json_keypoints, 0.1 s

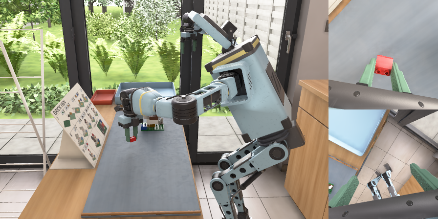R 458 -320 1111, 0 0 -100, -38 -93 0, 110. L 479 470 819, 0 0 -100, -45 -90 0, 31. Base. Camera -136 1547 1446, 36 -86 -36, -92 -38 0
{"right": {"points": [458.9, -320.0, 1230.8, 483.0, -259.8, 1110.7, 434.0, -380.2, 1110.8]}, "left": {"points": [478.2, 469.6, 938.9, 467.4, 447.0, 818.8, 490.1, 492.6, 819.0]}, "base": [0.0, 0.0, 0.000]}

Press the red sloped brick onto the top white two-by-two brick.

{"right": {"points": [459.1, -320.0, 1230.3, 483.2, -259.8, 1110.2, 434.1, -380.2, 1110.3]}, "left": {"points": [484.2, 434.1, 966.4, 478.0, 414.1, 846.4, 491.3, 453.5, 846.4]}, "base": [0.0, 0.1, 0.000]}
